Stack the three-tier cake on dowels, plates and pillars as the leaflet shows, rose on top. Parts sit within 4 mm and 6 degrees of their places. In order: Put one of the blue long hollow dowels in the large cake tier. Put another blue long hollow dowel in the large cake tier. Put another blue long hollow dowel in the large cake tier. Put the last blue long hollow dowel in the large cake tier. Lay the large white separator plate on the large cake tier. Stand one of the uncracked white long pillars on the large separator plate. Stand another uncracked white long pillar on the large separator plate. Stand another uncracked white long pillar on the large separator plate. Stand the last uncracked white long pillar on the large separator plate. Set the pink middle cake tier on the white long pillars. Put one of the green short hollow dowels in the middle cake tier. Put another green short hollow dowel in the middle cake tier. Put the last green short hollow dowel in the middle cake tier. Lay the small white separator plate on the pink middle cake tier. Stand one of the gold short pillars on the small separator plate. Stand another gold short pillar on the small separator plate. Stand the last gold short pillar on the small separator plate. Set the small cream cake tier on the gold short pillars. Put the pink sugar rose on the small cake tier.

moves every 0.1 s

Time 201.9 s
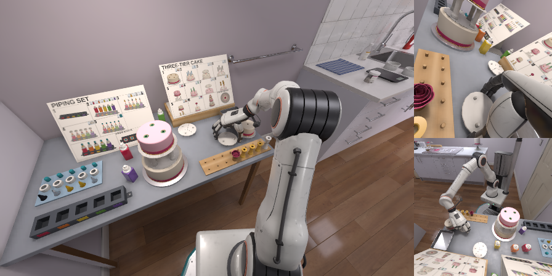C546 R529659406499600500404499527106t521503677i534631678m509631678r486558582l469558574e545548312

Rt501512501m500492500r499501497
hold
Rm500493500r499502499l500501499
hold
R500497500
R500492500
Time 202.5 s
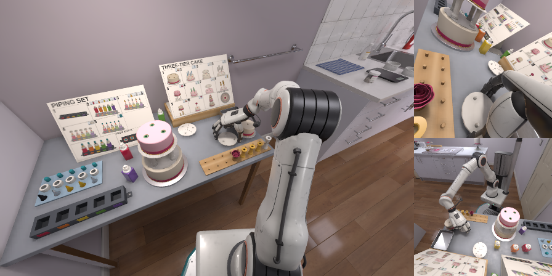C546 R529659406499600500404499527105t522503677i533630679m509630678r485560580l469560572e545548311

R500482499
R500472498
R497458498
R494449497
R490444494
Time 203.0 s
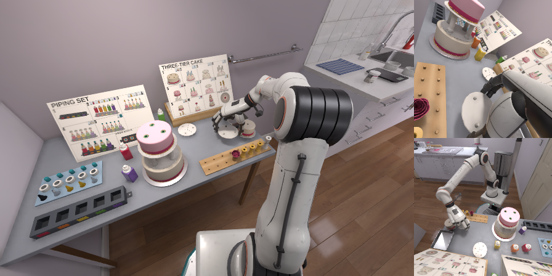C546 R527641405500600501404499527105t522503677i533630679m509630678r485560580l469560572e543544305

R487447491499499500500t499512500r500501499
R481448488
R477451486499498500500
R471454483
R468460481500498500500
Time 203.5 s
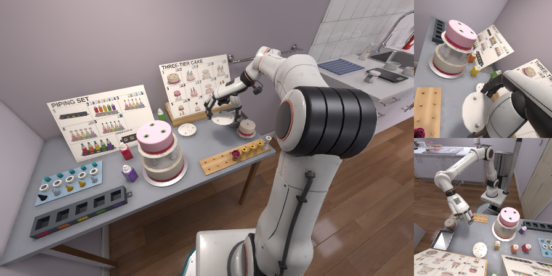C546 R518617400500600501403500525105t521503677i533630679m509630678r486561579l469560572e539538293

R463463478500498501500
R460468476499497501500
R458473475
R456477474499497500500
R455481473500497501500
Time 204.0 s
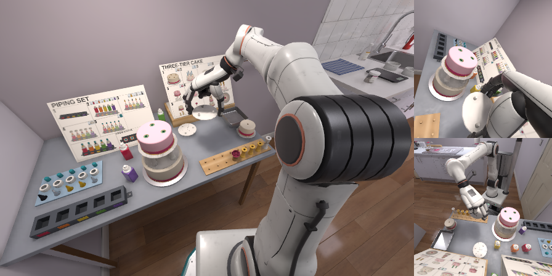C546 R494598386500600500402500520105t521503677i533630679m509630678r486561579l469560572e534534282

R454484473500497501500
R454485472500497501500
R454485472500497501500
R454486472500497502500
R454488473499497502500
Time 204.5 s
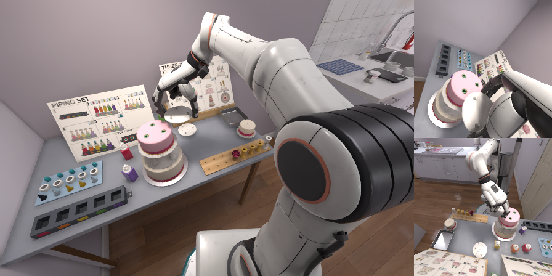C546 R468590372500600501401500515105t521503677i533630679m509630678r486561579l469560572e532533273

R454493473500497501500
R455499474500498501500
R467509480500498502500t501513501i500495500
R481518488
R493514495
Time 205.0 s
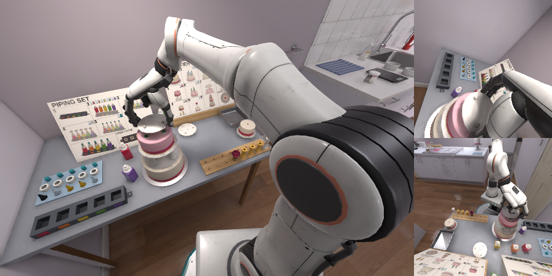C546 R448593361501600500401500511105t521503677i534630678m509630678r486561579l469560572e530532271

hold
hold
hold
hold
R502500500
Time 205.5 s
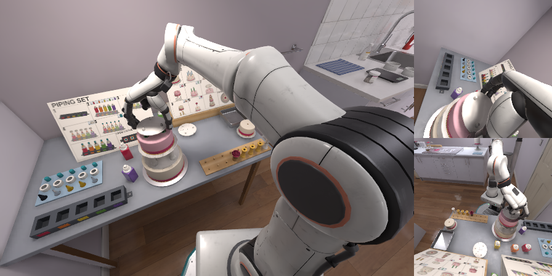C546 R448594360499600500401499511105t521503677i534630678m509630678r486561579l469560572e531532271

R503500500
hold
hold
hold
R501500499501500500500
R501502498503500500500
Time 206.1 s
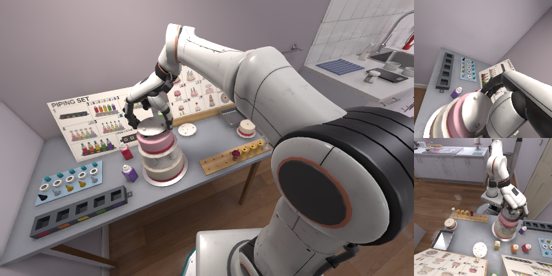C546 R448595360499600501401499511105t521503677i534630678m509630678r486561579l469560572e531532271

R501503497503499500500
R501503498
R502504499501500500500
R502505500
R501504499
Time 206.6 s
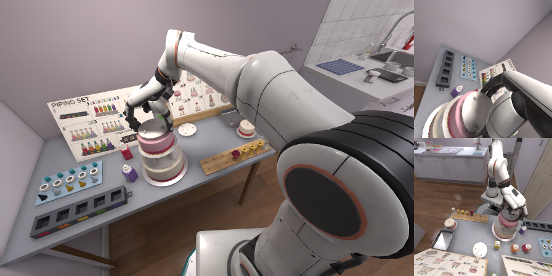C546 R448597360499600504401499510105t521503677i534630678m509630678r486561579l469560572e532532269

R501504500
R501499499
hold
hold
R501499500
hold
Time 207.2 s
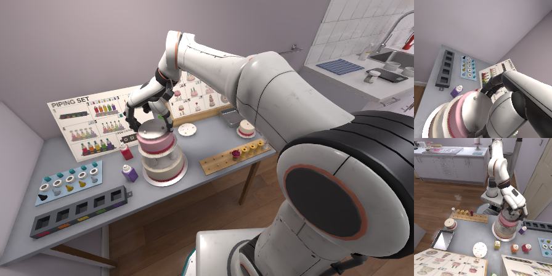C546 R448597360499600504401499510105t521503677i534630678m509630678r486561579l469560572e532532269

hold
Rt500510500i499496500m500495499
Rt500503500i500499500m500498500
Rt500499500i500501500m500501500
Rt500499500i500501500m500501500
Rt500498500i500502500m500502500
Rt500498500i500503500m500503500
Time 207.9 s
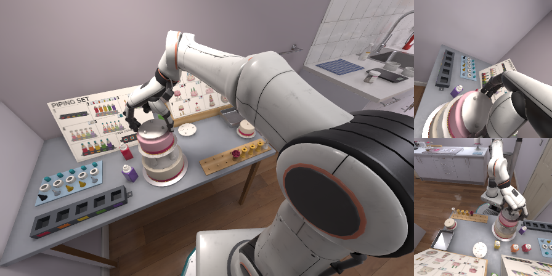C546 R448597360499600504401499510110t521501677i534632678m509632678r486561579l469560572e531532269

Rt500495500i500505500m500506500r500499502l500499502
Rl500500504
Ri500503500r500497509l500498505
Rt500499500r500498506l502497508
Rt500499500r500499504l501498505
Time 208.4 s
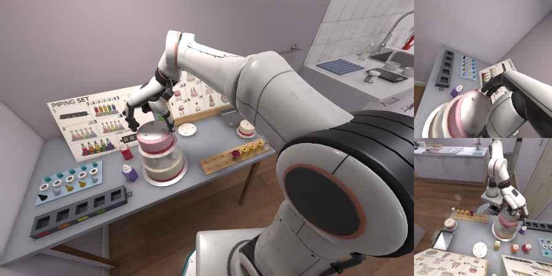C546 R448597360499600504401499510120t521496677i534637678m509638678r486558587l469557580e531532269

Rr500498505l501500504
Rl500500502
Rl500500502
Rr500500503l501499502
R501497499r500501502
R502487499r500501502
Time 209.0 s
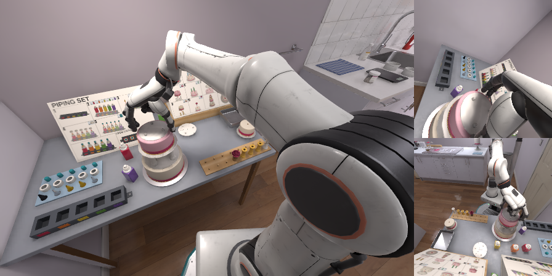C546 R448597360499600504401499510121t521495677i534637678m509638678r486556593l470556584e531532269

R505477500500501500500l500499501
R519474502500505500500
R534478505499510501500t500503500i500497500m500497500
R545492506499513501500t500508500i500492500m500491500l501500500
R548507506499515500500t500512500i500488500m500488500
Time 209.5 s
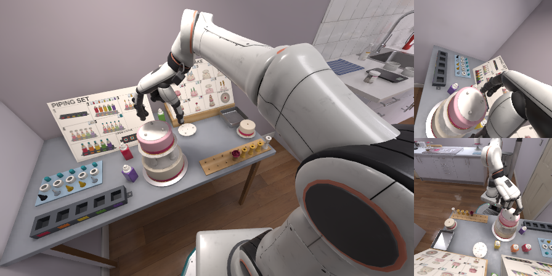C546 R461587362498600503403497523114t521498677i534634678m509635678r486557594l469555585e535532263

R549516507499515499500t500511500i500488500m500488500
R549519507500515499500t500511500i500488500m500488500
R549520507500515499500t500511500i500488500m500488500
R549520507500515499500t500510500i500488500m500488500
R548520507499514499500t500509500i500488500m500488500
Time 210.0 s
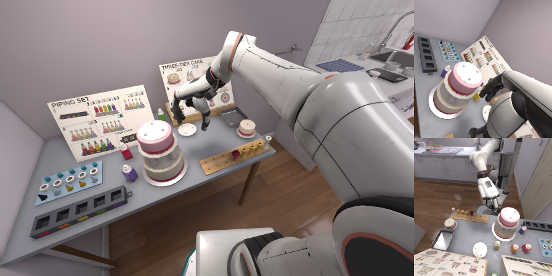C546 R487597366498600503413497550077t521516677i534614678m509615678r486557594l470555584e537532251

R548520507499514498500t500510500i500488500m500488500
R548520507500515498500t500509500i500489500m500488500
R548519507500515499500t500510500i500495500m500495500
R549520507499515499500t500504500i500499500m500501500
R549521507499515498500t500502500i500497500m500498500r500500499l500500499
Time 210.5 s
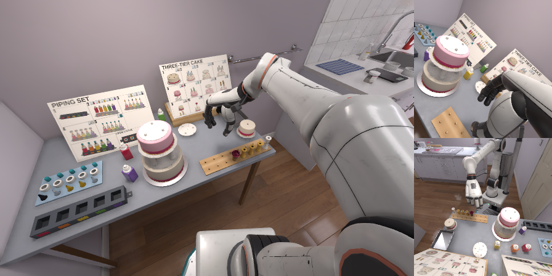C546 R513608370498600501431498572051t521529677i534601678m509602678r486557594l470555584e535533247

R547523507500514498500t500501500i500498500m500498500r500501500l500500501
R546524507500514498500i500499500m500499500l500500501
R545528507500513499500t500507499i500497500m500498500r500500499l500500499
R541532506500512499500t500503500i500500499m500499500r500500501l501500500
R535538505500511498500t500503500i500498500r500499500
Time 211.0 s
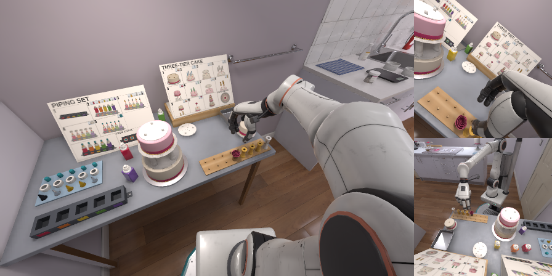C546 R537622373498600501451498587043t521534676i534598678m509599678r486557593l470555584e533532251

R528541504500509498500i500502500r500500501
R517537502500506499500
R508529500i500501500
R503517499
hold
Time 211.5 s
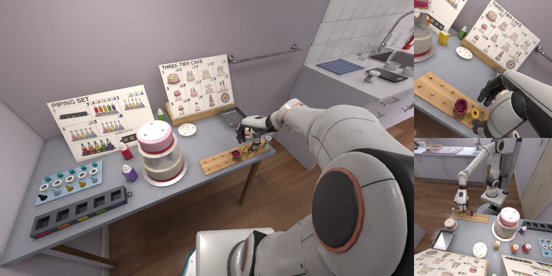C546 R545639374499600500459499591044t521534677i534599678m509599678r486557594l470555585e534532258

hold
R499499500
R499501500t500503500i500497500m500498500
R499506500500500499500i500499500m500499500
R499512500t500507499i500497500m500497500r500500498l500500498
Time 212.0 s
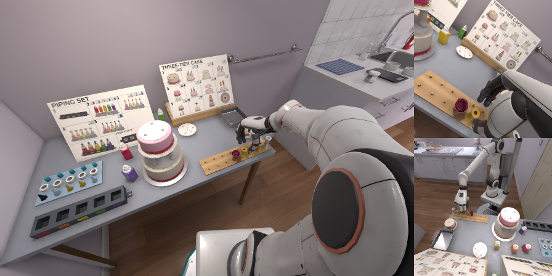C546 R545640375500600501459499591041t521536677i534598678m509598678r486557594l470555585e534532258

R499517500t500502500i500497500m500497500r499500500l500501500
R499517500t500503500i500498500m500498500r500500499l500500499
R500512500t500500501i500498500m500499500r500500501l500500501
R500505500t500506500i500494500m500494500
Rt500511500i500488500m500489500
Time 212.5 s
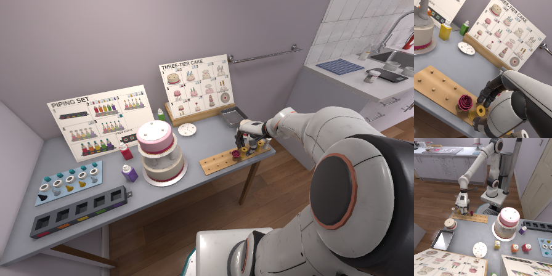C546 R545647375500600501459500591033t521540677i534594678m509595678r486557594l470555584e536532261

R500500499t500505500i500489500m500488500
Rt500504500i500495500m500495500
Rt500503498i500499499m500500499
Rt501510497i499499499m500500499r500501497l501500498
Rt501514496i499496498m500497498r500500496l501501496
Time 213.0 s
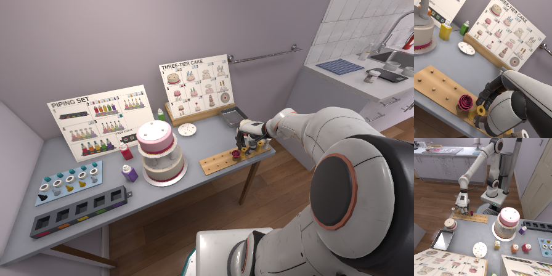C546 R545647375500600501459499591020t521545676i534587678m509588678r486557593l470555584e536532261

Ri499494498m500495498r500500496
Rm500494498r500500496l501501496
Rr500500496l501501496
Rr500500496
Rr500501496l500501497
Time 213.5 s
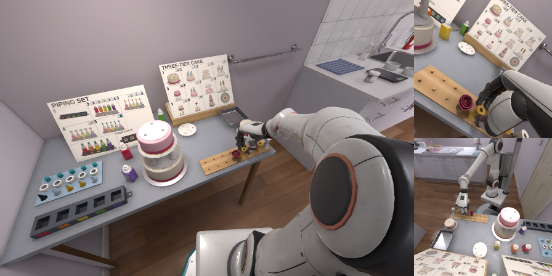C546 R545647375500600501459499591019t521547676i534586678m509588678r486557586l470557578e536532261

Rr500501496l500501497
hold
Rr499501496l500501497
R499499499
hold
